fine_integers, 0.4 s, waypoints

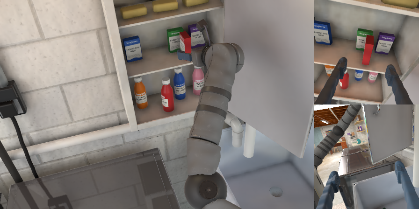R 245 -287 98, 51 85 -7, 86 -52 -2, 124. L 739 17 305, 89 -29 -37, -31 -95 0, 88. Camera -21 583 816, 71 -37 -60, -53 -84 -11
24450,-28734,9781,-16637,-9223,-15379,12400,73940,1711,30510,24309,-3814,16560,8804

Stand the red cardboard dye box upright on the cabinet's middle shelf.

24456,-28719,9781,-16648,-9226,-15379,12400,69314,3106,31849,25887,-4055,14373,8804
